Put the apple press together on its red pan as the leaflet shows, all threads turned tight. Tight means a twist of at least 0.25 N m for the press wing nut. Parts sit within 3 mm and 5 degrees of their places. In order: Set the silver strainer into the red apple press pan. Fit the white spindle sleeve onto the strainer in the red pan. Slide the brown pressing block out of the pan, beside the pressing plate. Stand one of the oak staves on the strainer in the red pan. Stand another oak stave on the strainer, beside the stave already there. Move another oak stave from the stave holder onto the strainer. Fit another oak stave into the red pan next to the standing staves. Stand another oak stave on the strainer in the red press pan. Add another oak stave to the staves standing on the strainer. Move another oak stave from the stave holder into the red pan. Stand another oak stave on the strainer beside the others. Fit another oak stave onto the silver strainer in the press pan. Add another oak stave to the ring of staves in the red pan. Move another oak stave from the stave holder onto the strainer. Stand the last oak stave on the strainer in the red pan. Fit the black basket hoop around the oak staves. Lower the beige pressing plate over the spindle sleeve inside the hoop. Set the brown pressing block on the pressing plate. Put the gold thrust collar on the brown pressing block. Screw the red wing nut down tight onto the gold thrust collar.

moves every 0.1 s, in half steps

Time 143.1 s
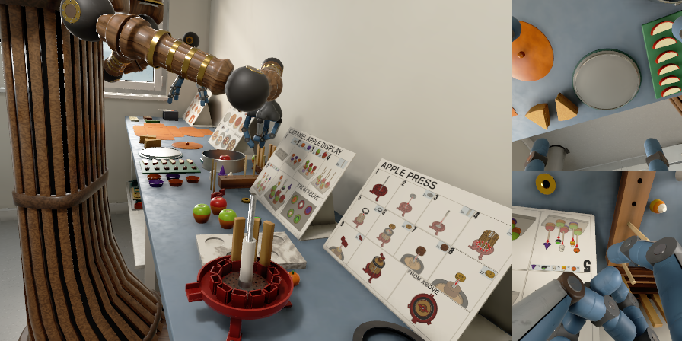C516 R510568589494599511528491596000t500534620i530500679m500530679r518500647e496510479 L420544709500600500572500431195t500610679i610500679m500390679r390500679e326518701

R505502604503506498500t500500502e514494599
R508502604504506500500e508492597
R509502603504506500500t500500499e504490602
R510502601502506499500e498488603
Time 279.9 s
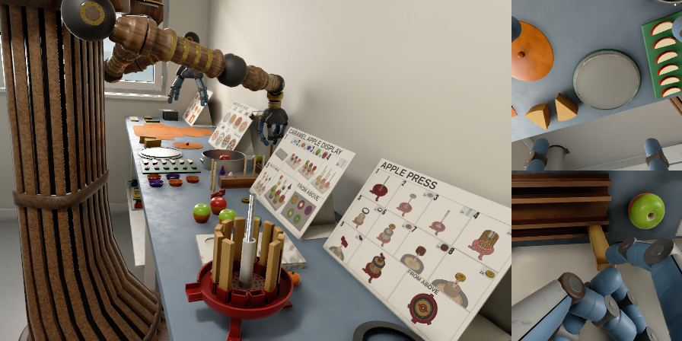C516 R528583670507598520538479590000t500534621i527500679m500528679r518500647e479502562 L420544709500600500572500431195t500610679i610500679m500390679r390500679e326518701

R497518495
hold
Rt500499499
hold
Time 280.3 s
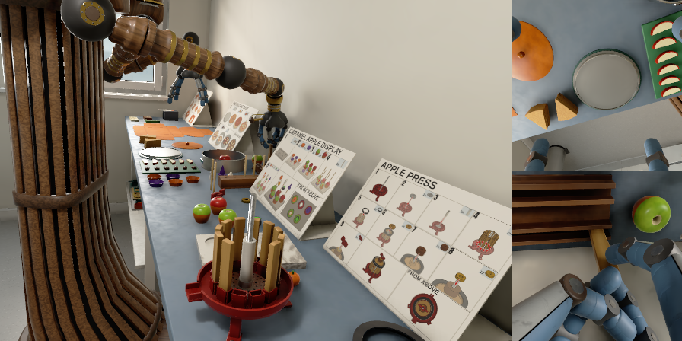C516 R528586670507598520538479590000t500534620i527500679m500528679r518500648e478503562 L420544709500600500572500431195t500610679i610500679m500390679r390500679e326518701

hold
hold
Rt500500501
R496498493t500500502
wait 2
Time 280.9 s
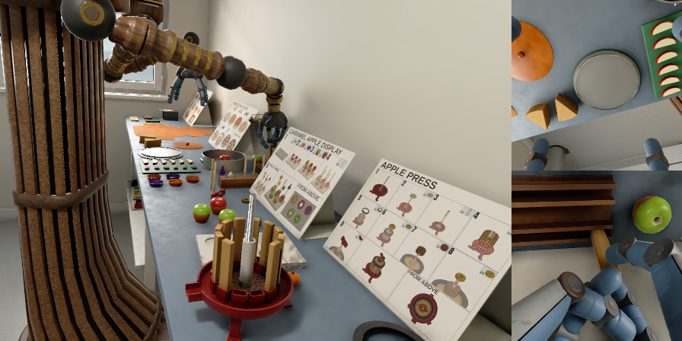C516 R528586669507598520538479590000t500534621i527500679m500528679r518500647e479503561 L420544709500600500572500431195t500610679i610500679m500390679r390500679e326518701

R498496497t500500501
Rt500500499
Ri495500500m500495500
hold
Rt500500501i495500500m500495500
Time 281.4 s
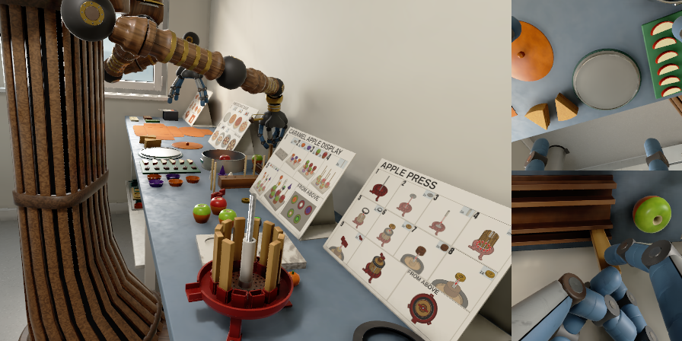C516 R528586669507598520538479590000t500534619i525500679m500525679r518500648e479503561 L420544709500600500572500431195t500610679i610500679m500390679r390500679e326518701

Ri495500500m500495500
Rt500500502i495500500m500495500
Ri495500500m500495500
Ri495501500m500495500
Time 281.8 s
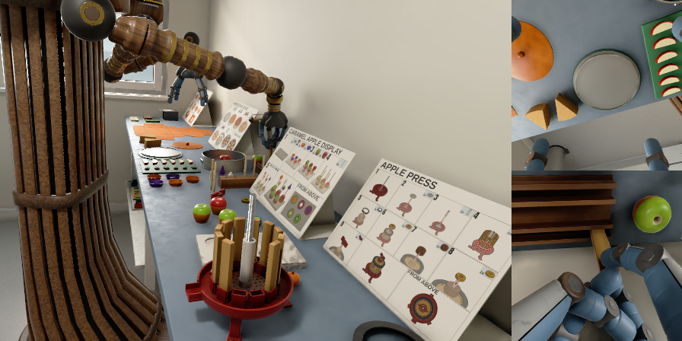C516 R528585669507598520538479590000t500534621i520499680m500520680r518500647e479503561 L420544709500600500572500431195t500610679i610500679m500390679r390500679e326518701

Ri495502500m500495500
Rt500499499i495503499m501495499
Ri494504499m502494499
Ri493505497m504492497
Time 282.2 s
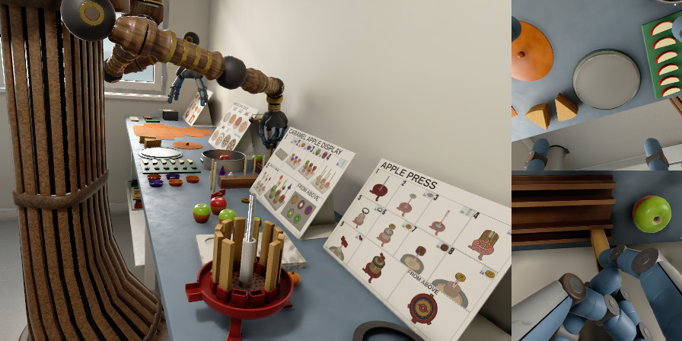C516 R528585669507598520538479590000t500534620i518499680m498519681r518500648e479503561 L420544709500600500572500431195t500610679i610500679m500390679r390500679e326518701

Ri491506496m506491496
hold
hold
R498486497t500501502i497501498m502495497
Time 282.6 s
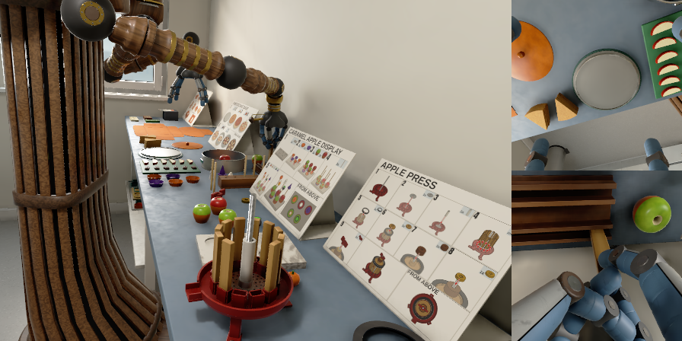C516 R528585669507598520538479590000t500534620i517499680m498519681r518500647e479503561 L420544709500600500572500431195t500610679i610500679m500390679r390500679e326518701

R498470497m504494496
R495444496i497502498m505493496e510470497
R490420494t500499500i495504497m507490495
R489402493t500499499i493506496m508489494
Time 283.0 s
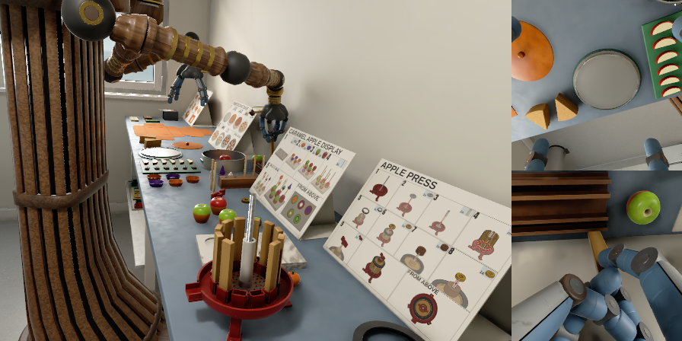C516 R528575669507598520538479590000t500535620i518498680m499518680r518500648e482498558 L420544709500600500572500431195t500610679i610500679m500390679r390500679e326518701

R487396486i491508495m508489494
R485400470498496501500e525458471
R484410449499494503500e535462449
R485432423499492503500
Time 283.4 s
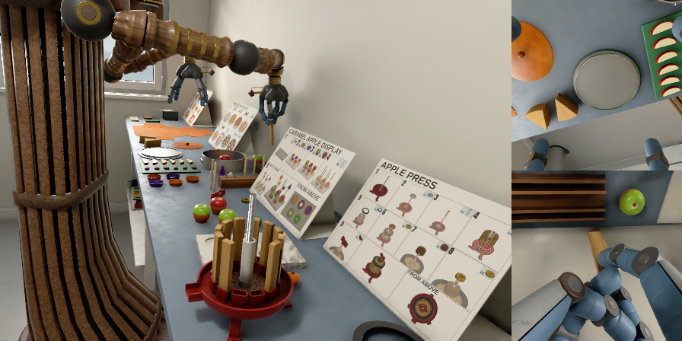C516 R525553663507598520536479591000t500534619i518498680m500517680r518500647e490490548 L420544709500600500572500431195t500610679i610500679m500390679r390500679e326518701

R485458402499490503500
R484474393499488503500e537508404
R485480391498488504500e530506404
R482482390498488504500e523508405
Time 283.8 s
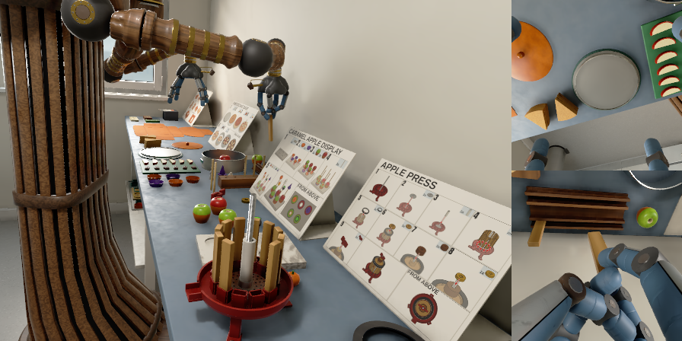C516 R522547644506598521529478593000t500534619i518498680m500517680r518500648e499490525 L420544709500600500572500431195t500610679i610500679m500390679r390500679e326518701

R482484390497488502500e518506408
R485484391497488502500e513504407
R487484390498488504500e508506410
R487484390498488504500e502508408
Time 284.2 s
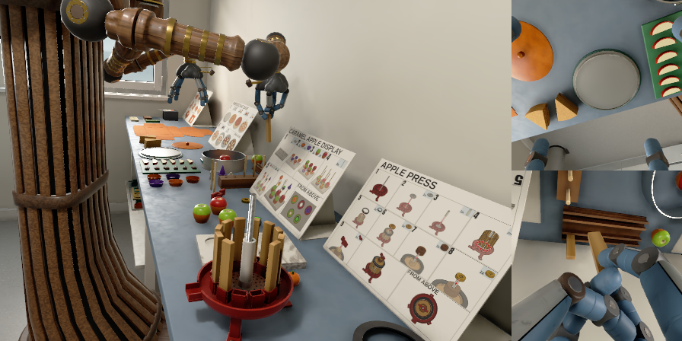C516 R519543618504598520520479596000t500534619i518498680m500517680r518500648e502492502 L420544709501600500572500431195t500610679i610500679m500390679r390500679e326518701

R487486390498488504500e499502410
R487484390498488504500
R489484390497488502500
R491484389497488502500
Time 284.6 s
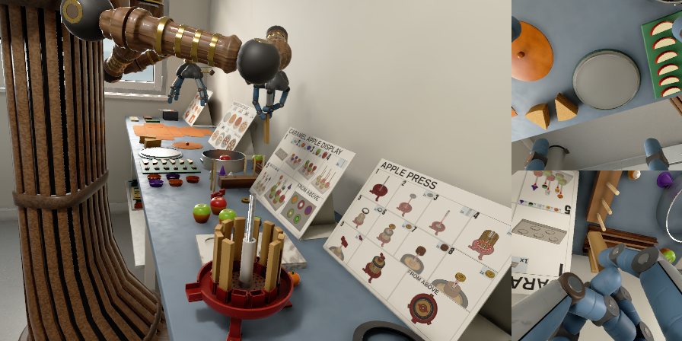C516 R516540594501598519512481597000t500534619i518498680m500517680r518500647e500494480 L420544709501600500572500431195t500610679i610500679m500390679r390500679e326518701

R491486389497488502500e481500412
R491486389497488502500e477498414
R491486389497488502500e473498414
R491486389497488502500e468498414
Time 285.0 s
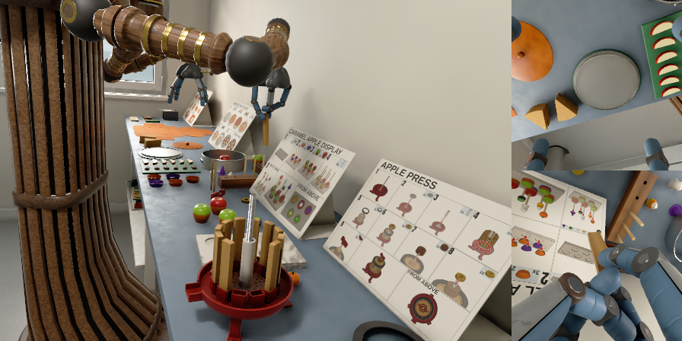C516 R515537574500598518504482598000t500534619i518498680m500517680r518500648e494494459 L420544709501600500572500431195t500610679i610500679m500390679r390500679e326518701

R493484388497488502500e463500413
R493486388498488504500e459502418
R494486390498488501500e454502418
R492486391498488501500e452494422
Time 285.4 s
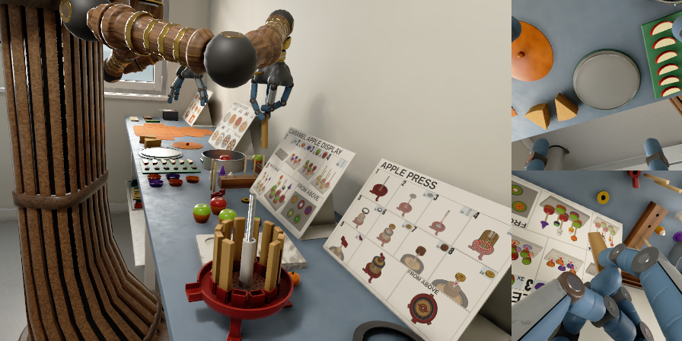C516 R514534547498598517495483598000t500534619i518498680m500517680r518500647e485494439 L420544709501600500572500431195t500610679i610500679m500390679r390500679e326518701

R493486388497488502500e448464415
R493484388497488502500e444454417
R491484389498488501500e440476426
R494484390498488501500e437492432
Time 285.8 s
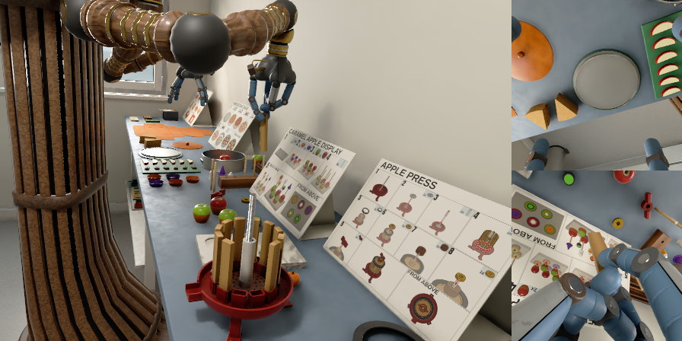C516 R512531523496599516486484598000t500534619i518498680m500517680r518500648e472489421 L420544709501600500572500431195t500610679i610500679m500390679r390500679e326518701

R494486390498488501500e432466431
R494486390498488501500e428454433
R494486390498488501500e434478446
R492486391497488502500e434474451
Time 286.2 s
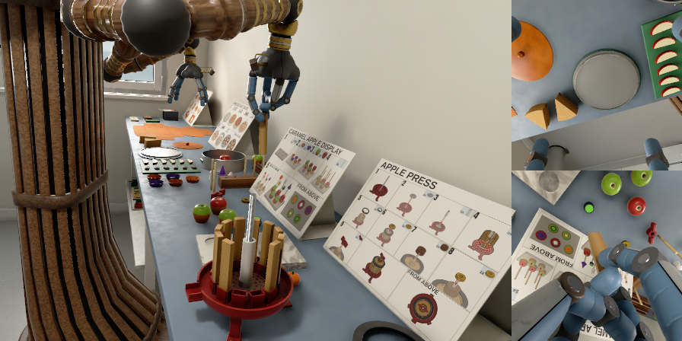C516 R511528499494599515477484596000t500534619i518498680m500517680r518500647e456483406 L420544709500600500572500431195t500610679i610500679m500390679r390500679e326518700

R492486391498490501500e430454451 Le505500504
R494484390497490499500e428462456
R492486391497488499500e436482466
R493486393498488501500e436458470
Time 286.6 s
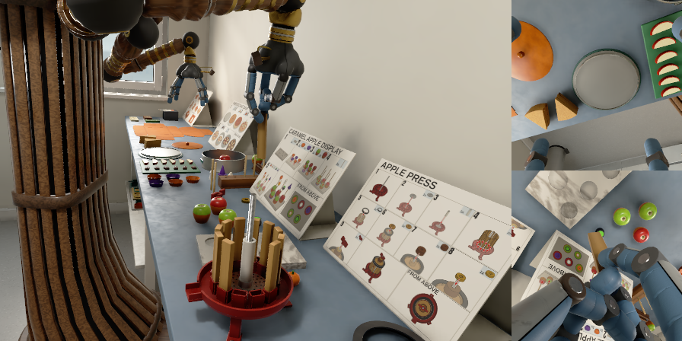C516 R510525475493599513468486594000t500534619i518498680m500517680r518500648e440476396 L420544709500600500572500431195t500610679i610500679m500390679r390500679e326518701

R493486393498490501500e435452473
R493482393497490499500e440476477
R491486394497488499500e445474481 Le498494501
R491486394498488501500e451456487
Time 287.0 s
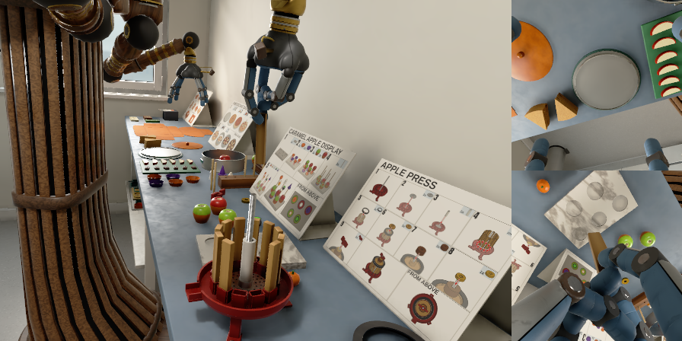C516 R508522451492599512460486591000t500534619i518498680m500517680r518500647e425469391 L420544709500600500572500431195t500610679i610500679m500390679r390500679e326518701

R493484393497490499500e454464490
R493486393497490499500e460484491
R491486394496488500500e465490492
R491486394496488500500e466462497
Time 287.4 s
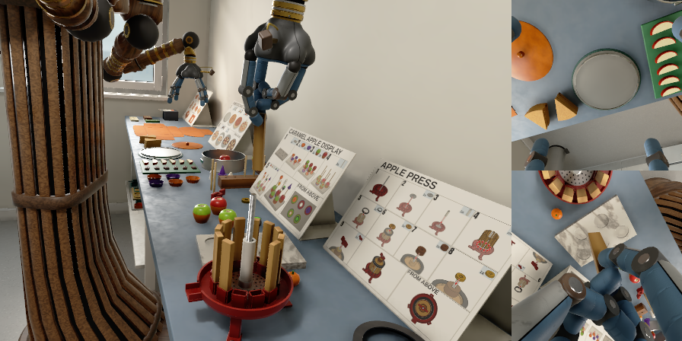C516 R507519427490599510453487587000t500534619i518498680m500517680r518500648e416464389 L420544709500600500572500431195t500610679i610500679m500390679r390500679e326518701

R493484393497490499500e469456499
R493484393497490499500e476478498
R492490396497488499500e485496497
R494514402497490499500e486510496
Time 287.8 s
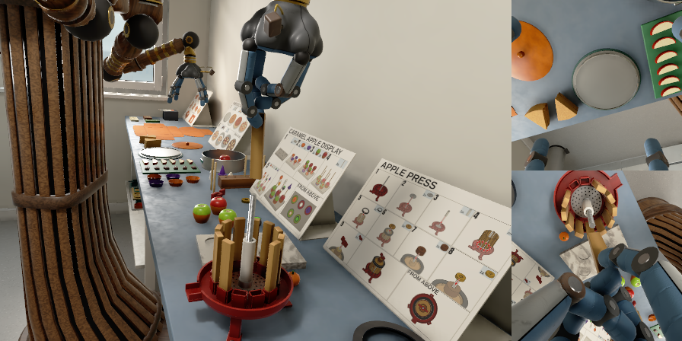C516 R506517403490599508445487583000t500534619i518498680m500517680r518500648e410458388 L420544709500600500572500431195t500610679i610500679m500390679r390500679e326517701

R494542415497492499500e493526495
R496572446497494499500e497538495
R498594480e497548495
R497604499e500556496
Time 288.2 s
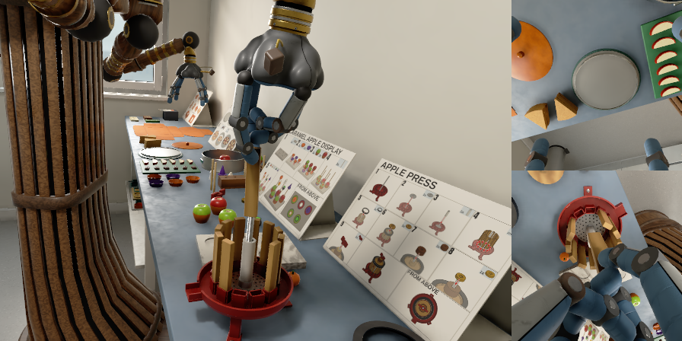C516 R505531390489599508442487580000t500534619i518498680m500517680r518500647e409466387 L420544708500600500572500431195t500610679i610500679m500390679r390500679e326518701

R498604504497500499500e498558497
R498604504e502558499
R498602504e503556501
R497586502e501548502
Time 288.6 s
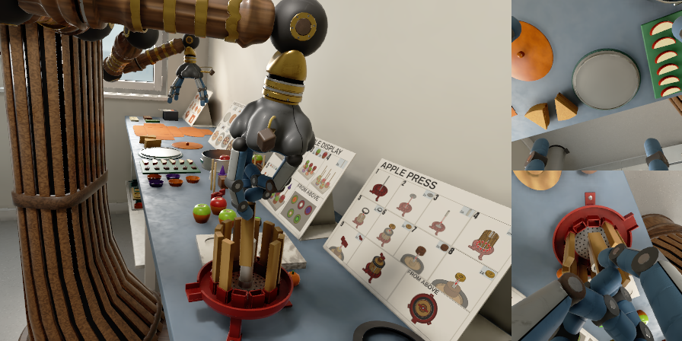C516 R505555391489599507442487580000t500534619i518498680m500517680r518500648e409479387 L420544708500600500572500431195t500610679i610500679m500390679r390500679e326517701

R498560501e501532502
R498530501
hold
R498496504
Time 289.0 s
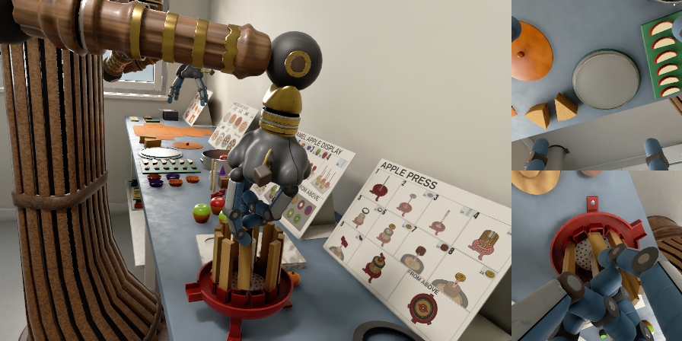C516 R505563391489599507442488580000t500534619i518498680m500517680r518500647e409483387 L420544708500600500572500431195t500610679i610500679m500390679r390500679e326517701

hold
hold
hold
hold
R499498503
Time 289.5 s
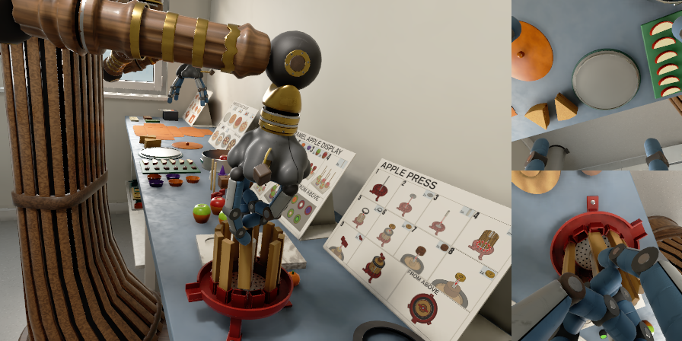C516 R505563391489599507442488580000t500534619i518498680m500517680r518500648e409483387 L420544708500600500572500431195t500610679i610500679m500390679r390500679e326517701

hold
hold
hold
R497504506493498504500
R496508509489496509500
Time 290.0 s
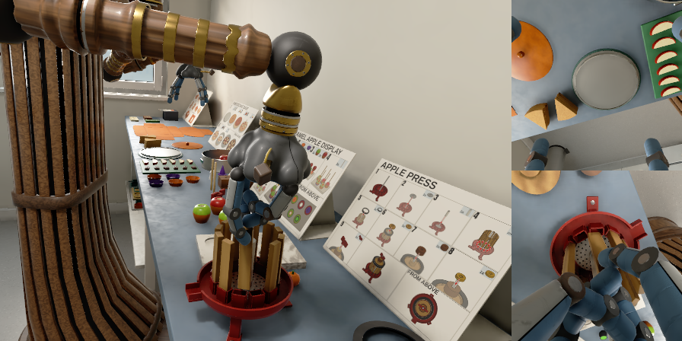C516 R505564391488599505441489580000t500534619i518498680m500517680r518500647e410483387 L420544708500600500572500431195t500610679i610500679m500390679r390500679e326517701

R498504508492498507500
hold
hold
hold
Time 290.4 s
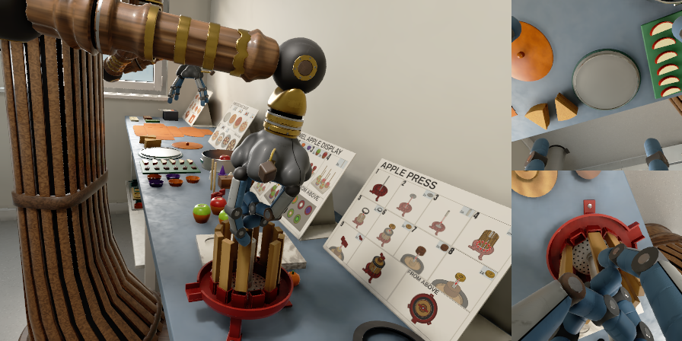C516 R505565392485599501441490580000t500534619i518498680m500517680r518500648e412482387 L420544708500600500572500431195t500610679i610500679m500390679r390500679e326517701

R496500500
R496502500
R497506502
R498508501
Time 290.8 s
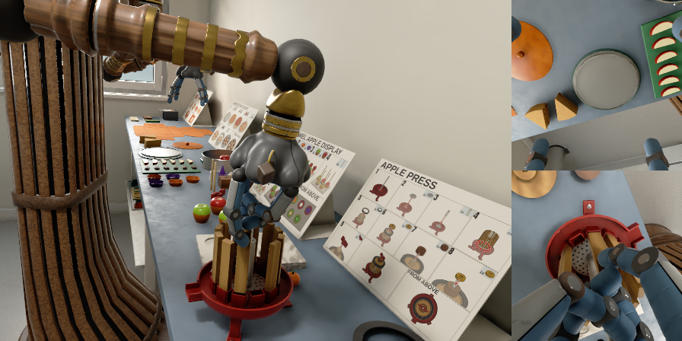C516 R505566392485599501441490580000t500534619i518498680m500517680r518500647e412483387 L420544708500600500572500431195t500610679i610500679m500390679r390500679e326517701

R498510501
R498510501
R497506502
hold
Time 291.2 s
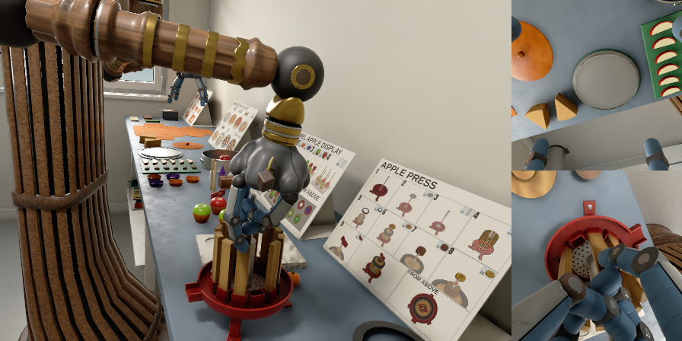C516 R505568392485599502441490580000t500534619i518498680m500517680r518500648e412484388 L420544708500600500572500431195t500610679i610500679m500390679r390500679e326517701

R498498501
hold
R498500501
R498508501
R497518499
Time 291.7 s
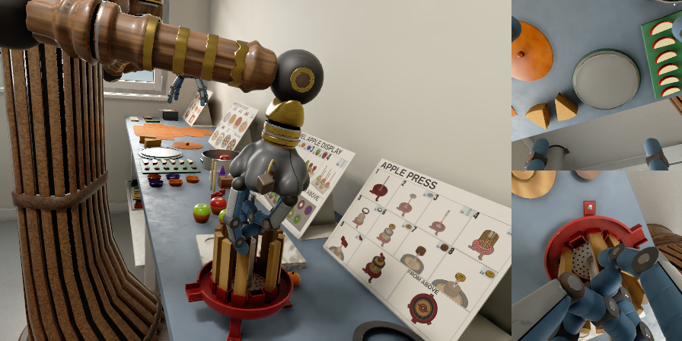C516 R505570392485599502441490580000t500534619i518498680m500517680r518500647e412485388 L420544708500600500572500431195t500610679i610500679m500390679r390500679e326517701

R497524499
R498522501
R498512504
hold
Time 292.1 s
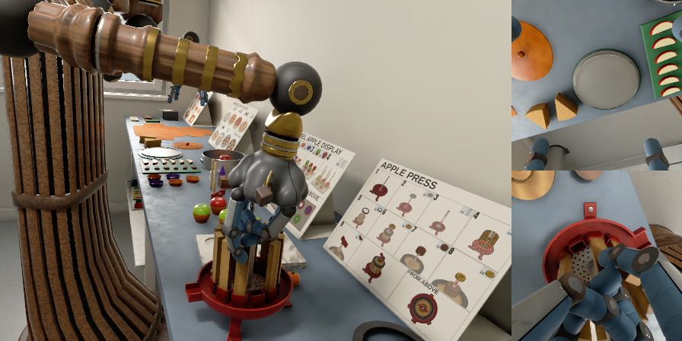C516 R505573392485599501441490580000t500534619i518498680m500517679r518500648e412488388 L420544708500600500572500431195t500610679i610500679m500390679r390500679e326517701

R498500501i492507496m506492496
Rt500500501
Rt500500502i505500500m500505500
hold
Rt500500502i505500500m500505500
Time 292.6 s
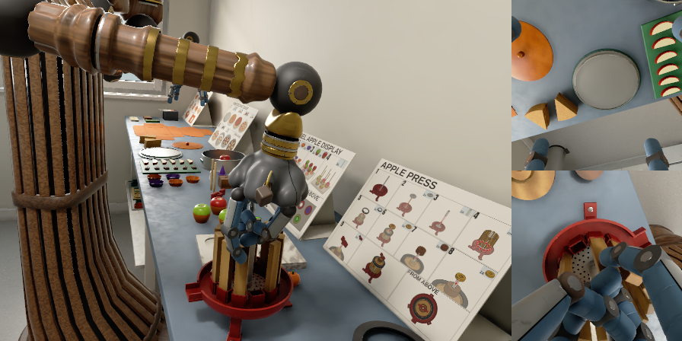C516 R505573392485599501441490580000t500534621i521498680m500519679r518500647e412488388 L420544708500600500572500431195t500610679i610500679m500390679r390500679e326518701

Ri505500500m500505500
Rt500500499i505501500m500505500
Rm500505500
Ri502502499
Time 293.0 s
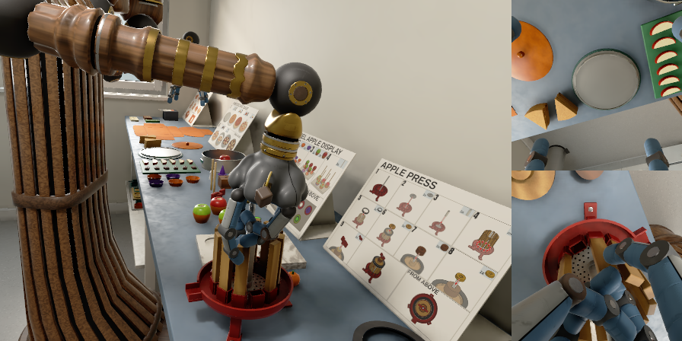C516 R505573392485599501441490580000t500534619i526498680m500525679r518500648e412488388 L420544708500600500572500431195t500610679i610500679m500390679r390500679e326517701

Rt500500501
hold
Rt500500502
hold
hold
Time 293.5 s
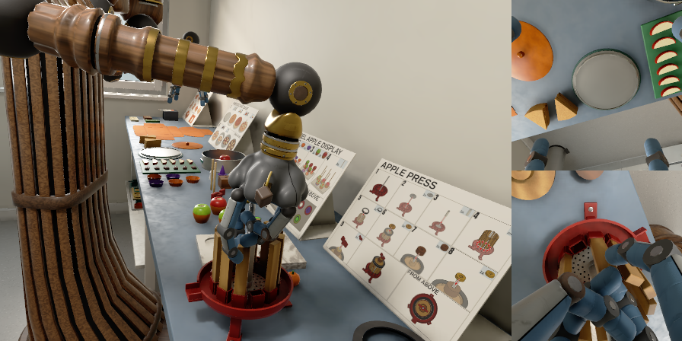C516 R505573392485599501441490580000t500534621i527500679m500527679r518500647e412488388 L420544708500600500572500431195t500610679i610500679m500390679r390500679e326517701

R498484501e502486499
R498462501t500499499e501472497
R498430501
R497406502
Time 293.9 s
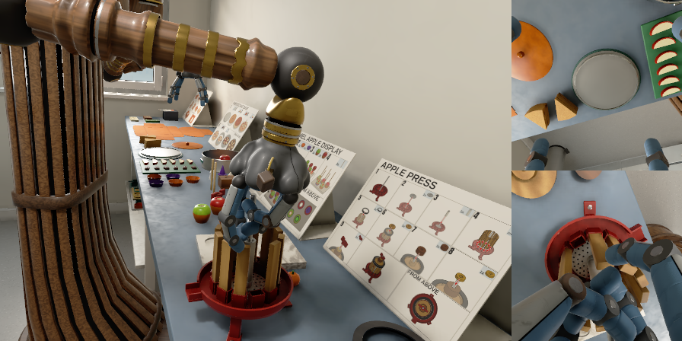C516 R505565392485599501441490580000t500534619i527500679m500527679r518500648e412483387 L420544708500600500572500431195t500610679i610500679m500390679r390500679e326518701

R496394509e498444497
R497398523501502502500t500500501e500442500
R500426556500506500500t500500502e505462501
R501460590502510499500e508486502
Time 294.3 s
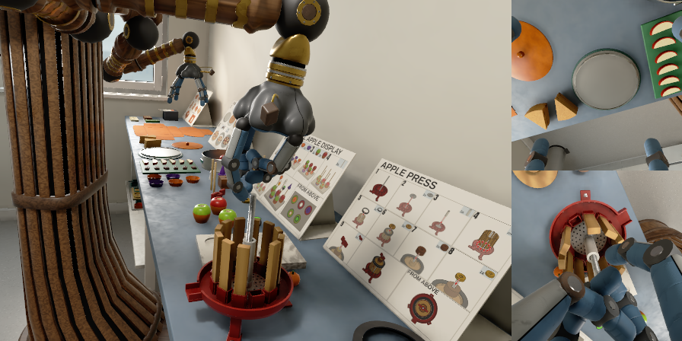C516 R505546396486599501442491581000t500534620i527500679m500527679r518500647e411472387 L420544708500600500572500431195t500610679i610500679m500390679r390500679e326518701

R503488607502512499500t500500502e518500503
R502504610502514499500e521506504
R502508610503514498500t500500499e529510506
R500510611504514500500e532516507
